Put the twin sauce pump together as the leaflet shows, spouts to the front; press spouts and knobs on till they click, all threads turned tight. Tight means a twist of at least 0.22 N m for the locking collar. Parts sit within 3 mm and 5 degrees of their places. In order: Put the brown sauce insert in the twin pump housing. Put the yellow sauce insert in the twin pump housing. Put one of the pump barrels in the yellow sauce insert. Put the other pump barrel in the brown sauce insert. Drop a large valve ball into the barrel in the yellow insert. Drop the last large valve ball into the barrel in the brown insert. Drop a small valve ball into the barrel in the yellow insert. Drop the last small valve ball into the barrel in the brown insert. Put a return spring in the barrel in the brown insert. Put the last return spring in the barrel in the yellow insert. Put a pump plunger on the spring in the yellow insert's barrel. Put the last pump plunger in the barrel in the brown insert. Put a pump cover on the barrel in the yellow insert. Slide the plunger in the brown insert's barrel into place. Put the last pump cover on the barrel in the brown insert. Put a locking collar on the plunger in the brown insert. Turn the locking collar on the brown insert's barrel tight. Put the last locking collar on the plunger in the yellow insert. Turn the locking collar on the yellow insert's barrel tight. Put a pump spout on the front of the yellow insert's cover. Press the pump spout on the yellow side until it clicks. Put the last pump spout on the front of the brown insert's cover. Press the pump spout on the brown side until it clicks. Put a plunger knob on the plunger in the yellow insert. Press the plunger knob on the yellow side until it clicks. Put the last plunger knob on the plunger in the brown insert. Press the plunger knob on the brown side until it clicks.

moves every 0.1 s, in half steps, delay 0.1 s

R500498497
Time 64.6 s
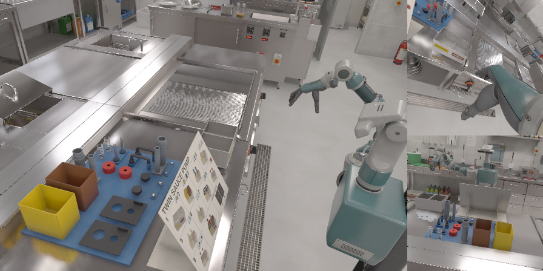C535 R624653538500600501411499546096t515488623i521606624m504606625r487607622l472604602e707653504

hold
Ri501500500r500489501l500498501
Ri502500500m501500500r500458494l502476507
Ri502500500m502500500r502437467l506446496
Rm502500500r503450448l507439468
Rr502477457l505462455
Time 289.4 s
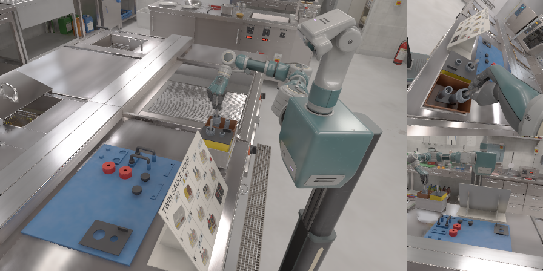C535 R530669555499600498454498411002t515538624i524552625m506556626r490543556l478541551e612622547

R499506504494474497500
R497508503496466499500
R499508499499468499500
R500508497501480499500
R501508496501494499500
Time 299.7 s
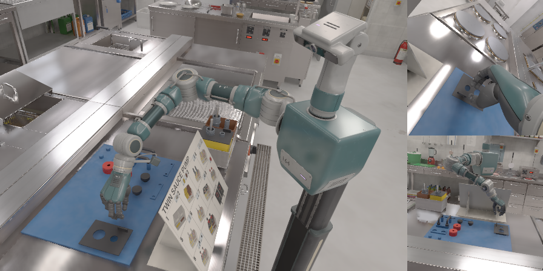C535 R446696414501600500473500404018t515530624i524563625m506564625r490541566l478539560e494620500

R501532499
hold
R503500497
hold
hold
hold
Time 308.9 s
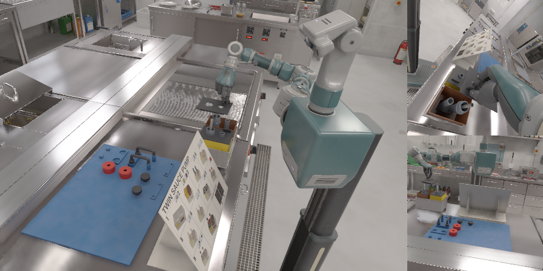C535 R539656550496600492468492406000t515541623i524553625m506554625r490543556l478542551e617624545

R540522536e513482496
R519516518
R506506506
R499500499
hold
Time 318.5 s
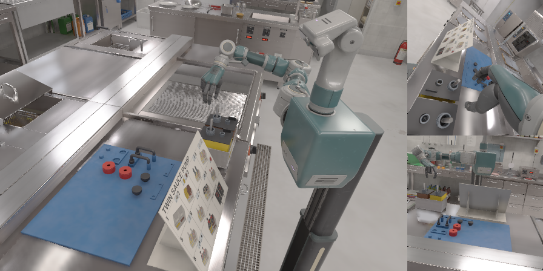C535 R518651539493599492447490416059t515510625i524584626m506584625r490540566l479539559e609619549

R403494437501524499500e431496517
R403498437501524499500
R404504435501524499500
R406512436503524500500
R407516438503522500500
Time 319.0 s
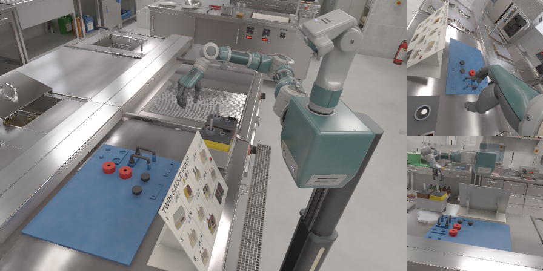C535 R491650522495600495429493430059t515510625i524584625m506584625r490540566l479539559e586615553

R407520438503522497500
R409526439503524497500
R409532439501524499500
R411538442503522500500
R416544443501522499500
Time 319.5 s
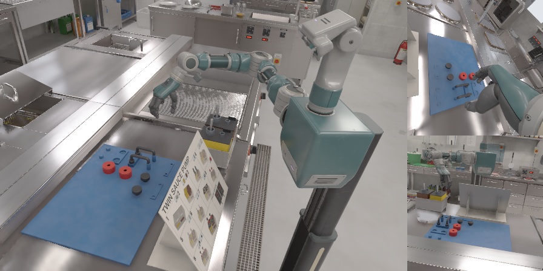C535 R467656507497600498417496445059t515510625i524584625m506584625r490540566l479539559e561614551

R419552446503522497500
R421560449503520497500
R426568450503520500500e415510462
R431576456503518500500
R439582460503516500500
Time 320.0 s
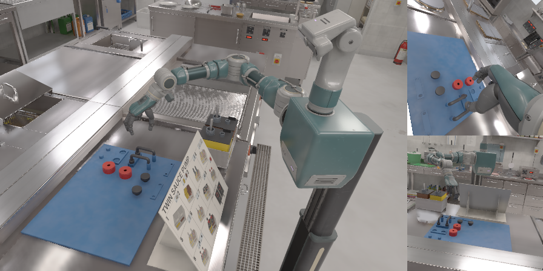C535 R446671494499600499408499461059t515510625i524584625m506584625r490540566l479539559e539616542

R449592467501514499500
R459600471501512499500
R471602481501510499500
R481598488e466534467
R491580494501504501500
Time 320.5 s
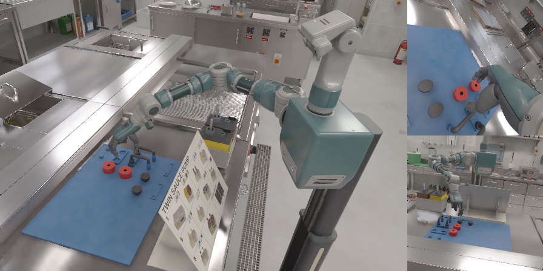C535 R435692486501600499405500470060t515510625i524584625m506584625r490540566l479539559e527624533

R499556499
R503528500
R503510500
hold
hold
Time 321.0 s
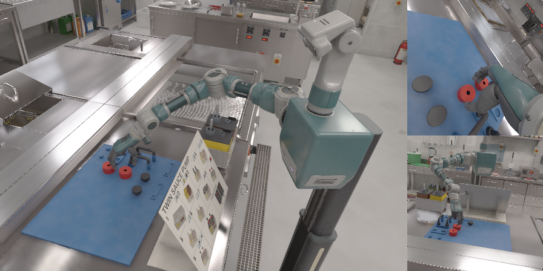C535 R433705486500600500404500471060t515510625i524584625m506584625r490540566l479539559e524628530

hold
hold
hold
R506498497
R508498497
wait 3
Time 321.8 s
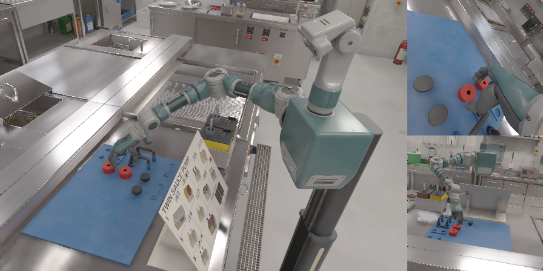C535 R434705486500600500404500471060t515510625i524584625m506584625r490540566l479539559e525628530

R503512500
R504526501
R506536500
R504532499
R503526497
R503520497
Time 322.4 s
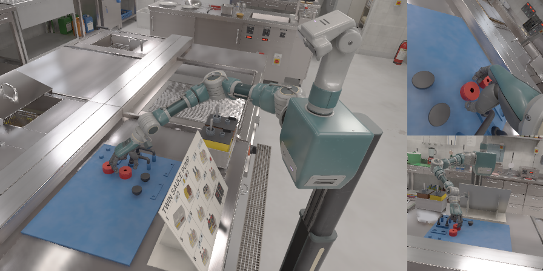C535 R434711486500600500404500471060t515510625i524584625m506584625r490540566l479539559e524631529

R504510499
hold
hold
Rt500504500i500497500m500497500
Rt500506500i500495500m500495500
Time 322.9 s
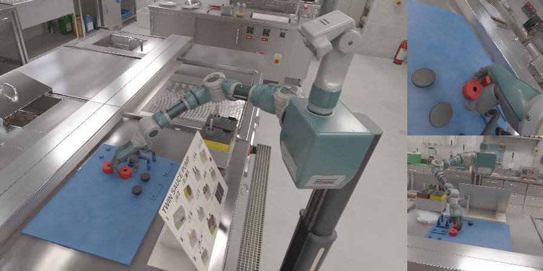C535 R434714486500600500404500471059t515510625i524584626m506584625r490540566l479539559e524632528

Rm500495500
Rt500504500i500495500m500495500
Rt500504500i500495500m500495500
Ri500495500m500499500
Rt500500499i500499500m500499500
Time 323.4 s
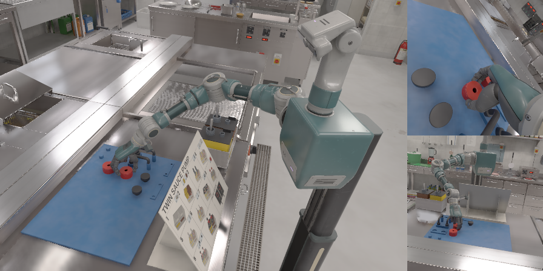C535 R434714486500600500404500471047t515515625i524577626m506578626r490540566l479539559e524632528

Rt500510498i499496499m500495498r500500499l500500499
Rt501520496i499491498m500490497r500500497l500500497
Rt502527494i498487497m500487496l501500497
Ri499488498r500500497
Rt502526494i499487498m499487497r500500497l501501498
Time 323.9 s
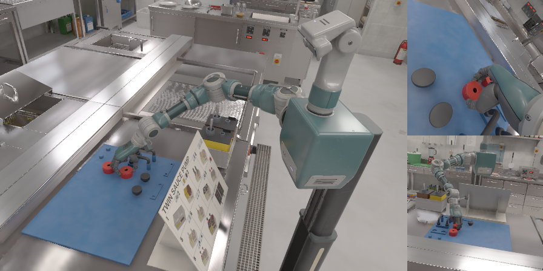C535 R434714487500600500404500471044t515517624i524575625m507577625r490540563l479539556e524632528

Rr500500497l500500498
Ri498487498r500500497l500500498
Rt503526494r500500497l500500498
R503496497
R503476497r500501497l500501498
R503452497
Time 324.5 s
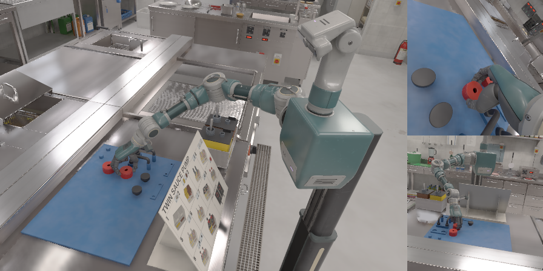C535 R434714486500600500404500471044t515517624i524575625m506577625r491540559l479540553e524632528

R504420501
R510402504500498500500r499501499l500501499e520456525
R521390512500494500500e532452533
R534392519500492500500e537456536
R549400530500490500500r500502499l500501499
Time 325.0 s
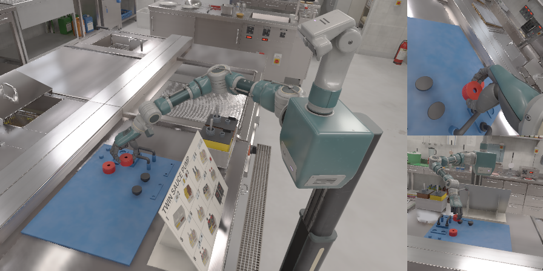C535 R436694488500600500405500470044t515517624i524575625m506577625r490541557l478541551e528624534

R559408540500486500500
R569418547500484500500
R574426550499482499500
R580436552500482497500
R584442557500480497500
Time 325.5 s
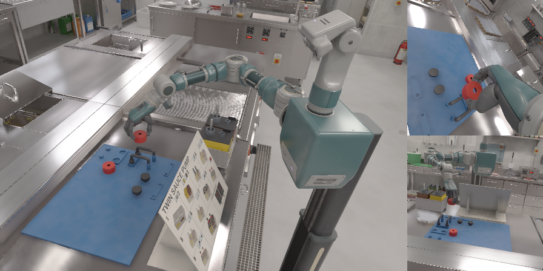C535 R451672498499600500409499459044t515517624i524575625m506577625r490543556l478542550e546616545

R587450559500480500500
R590458562500480500500
R592464564499478499500
R592468564500478497500
R594472564500478497500
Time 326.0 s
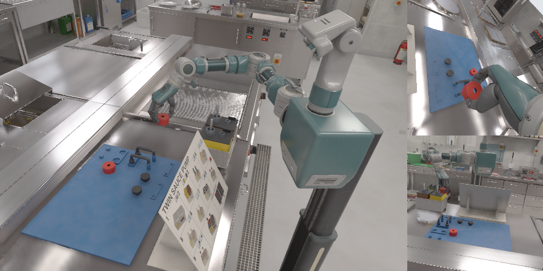C535 R473660514499600500418499443044t515517624i524575625m506577625r490543556l478542550e569614552

R594476564500478497500e585504504
R594480566499478499500
R596484568500478500500
R596488568501478499500
R597492566500478497500
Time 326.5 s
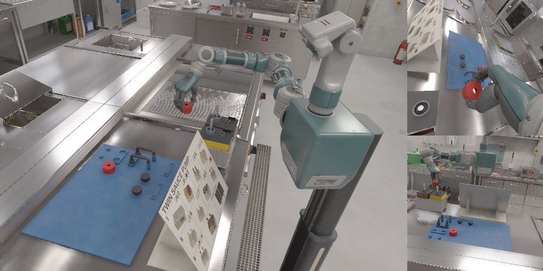C535 R496655530500600499430499429044t515517624i524575625m506577625r490543556l478542550e591615553

R597498566500478497500
R596502568500478497500
R592508564500478497500
R584512559499480499500e537526485
R567520546500484500500
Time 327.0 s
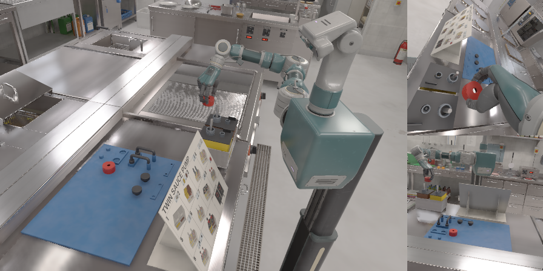C535 R520655547501600500445500416044t515517624i524575625m506577625r490543556l478542550e607615549

R544524532501490499500
R523518514
R507506504501498499500
hold
hold
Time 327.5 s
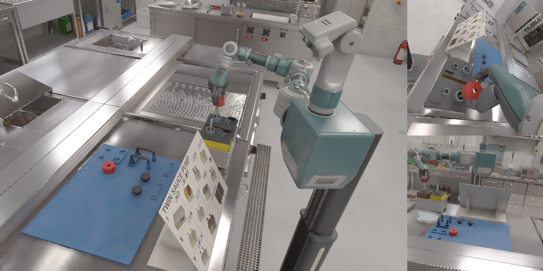C535 R531659555501600500452500412044t515517624i524575625m506577625r490543556l478542550e613618548

R500500497
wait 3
Rt501526494
hold
R497500497
hold
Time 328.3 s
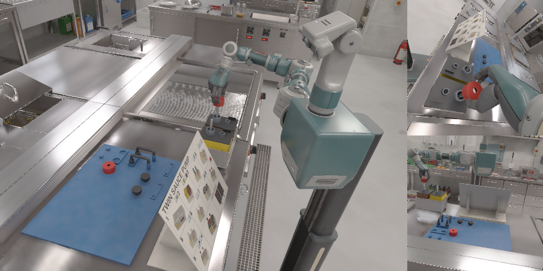C535 R531659555501600500452500412044t514517624i524575625m506577625r490543556l478542550e612618548

hold
hold
R501508496497500500500
R503520497
R503532497
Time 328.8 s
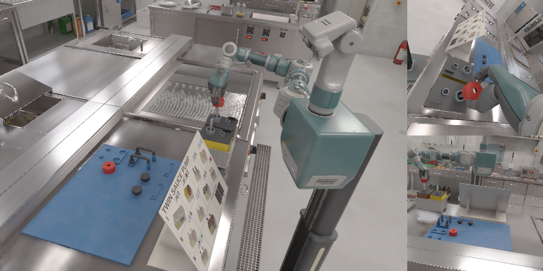C535 R531660555501600499452499412044t514517624i524575625m506577625r490543556l478542550e612618548

R501536499
R500534497
R500526497
R500518497t503526494
R500516497
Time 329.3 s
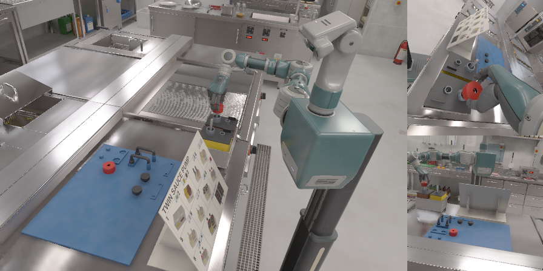C535 R531668555501600498452499412044t514517624i524575625m506577625r490543556l478542550e612619548

R500516497
R500518497
R501518496501500501500
R501520496503500503500
R500518497
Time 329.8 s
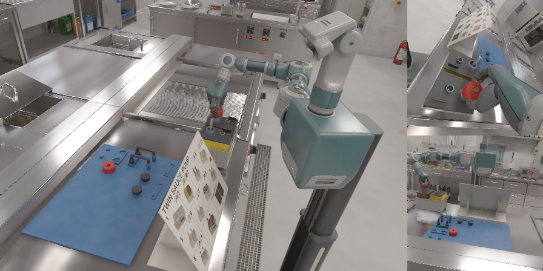C535 R531674555500600499452499412044t514517624i524575625m506577625r490543556l478542550e613619547

R500518497
R500518497
R501520499
R501516499
R500512497e497508500
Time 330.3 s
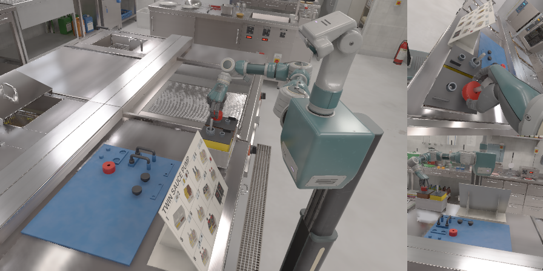C535 R531678555500600499452499412044t514517624i524575625m506577625r490543556l478542550e613620547

R500506497e497508500
hold
R500502497501500499500
hold
Rt504526494
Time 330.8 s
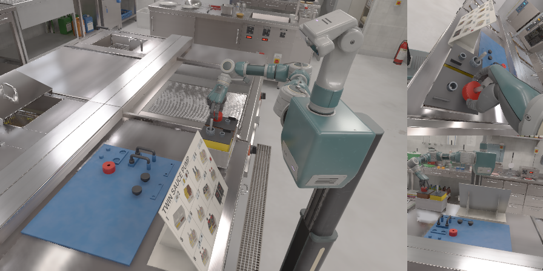C535 R531679555500600500452500412044t514517624i524575625m506577625r490543556l478542550e613621547

R500502497500504500500
R500502497500526500500
R501502499500554500500
R501502499503584500500
R501504499503602500500e572482463
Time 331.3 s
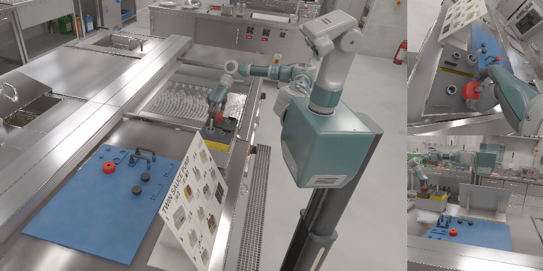C535 R530679555500600500426500432044t516517624i524575625m506576625r490543556l478542550e620620544

R501504499501602501500
R500504500500594500500
R500504500501586499500e525444483
R501504499501578499500
R501504499501572501500e508466491
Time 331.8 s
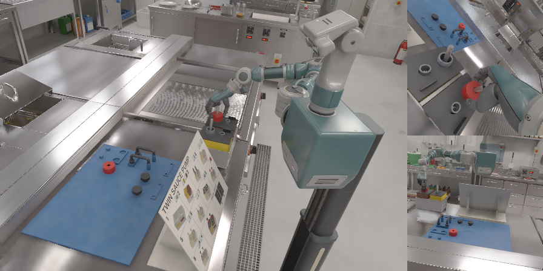C535 R530679555500600500400500499044t516517624i524575625m506576625r490543556l478542550e630611538

R503504497500570500500e508498494
R503504497500574500500
R501504499501578499500t501525494i498486497m501487497e493542507
R500504497501584499500
R500504497501598499500
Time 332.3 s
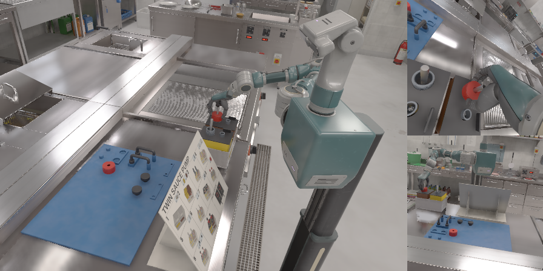C535 R530680555500600500419500559044t515517624i524575625m506577625r490543556l478542550e631611537

R500504500501610499500e427542544
R500502500501614499500
R499502499501616499500
R499502499501616499500
R500502497501616499500
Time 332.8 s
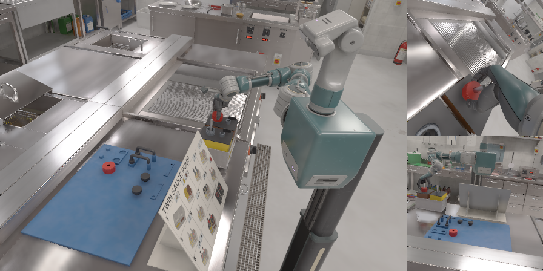C535 R530680555499600500501500600044t514517624i524575625m507577625r490543556l478542550e613620547

R500502497501614499500e389486526
R500502497500610497500t504526494i498487497
R501502496500594497500
R500502494500570500500t503517497i499491498m499491498
R501502496500538500500t500504500i500498500m500498500e475490503
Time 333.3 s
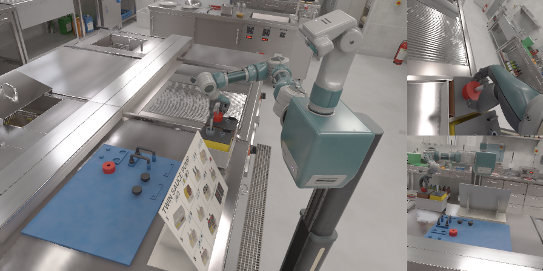C535 R530680555500600500579500562044t514517624i524575625m507577625r490543556l478542550e589618553

Rt500499500i500501500m500501500
R500502497500504500500t500499500i500501500
Rt500498500i500502500m500502500
Rt500498500i500502500m500502500
Rt500493500i499506500m500506500r500499502l500499501
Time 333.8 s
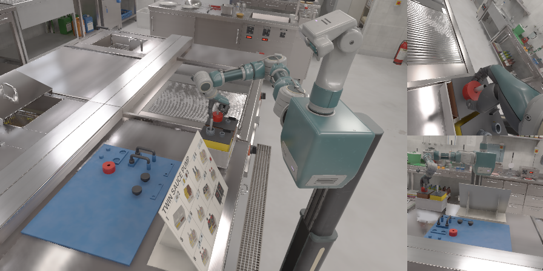C535 R530680555500600500585500552049t514515624i524578625m507580625r490543556l478542550e586617553

Rt501494500i499508500m500508500r500496504l501498505
Ri500506500m500505500r500499505l500498504
R503498497i500502500m500501500r500499503l501498506
Rm500498500r500501504
Rl501500504
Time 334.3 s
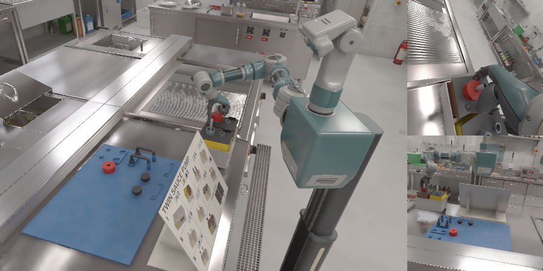C535 R530680555500600500585500552062t515509624i524585625m507586625r490541561l478539556e586617553

Rr500501503l500500502
Rr500500502
Rl500500501
Rr500499501
Rr500499501
hold
R504498499
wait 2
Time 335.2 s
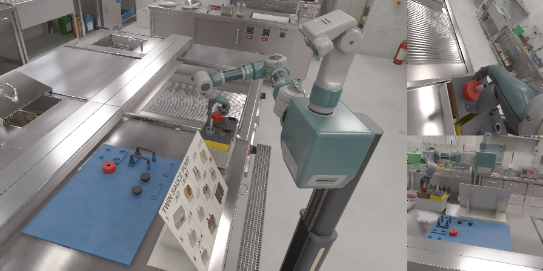C535 R530680555500600500585500552062t515508624i524585625m507585625r490540566l479539560e587617553

hold
R500500497500474500500
R500500497500444500500
R503498497500414500500
R503496497500398500500
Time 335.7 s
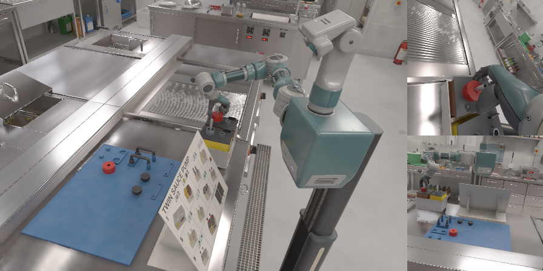C535 R530680555500600500574500567062t515508624i524585625m507585625r490540566l479539560e589616553

R503496497500390500500e593488484
R503498497500386500500
R503498497500386500500
R503498497500386500500e614478454
R501498499499386501500
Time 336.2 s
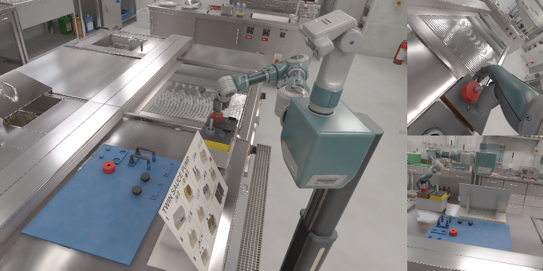C535 R530680555501600500489500599062t515508624i524585625m507585625r490540566l479539560e611612548

R501500499497390500500
R501500499499402501500
R499498499497416503500e518444478
R499498499497424503500
R499498501499436501500
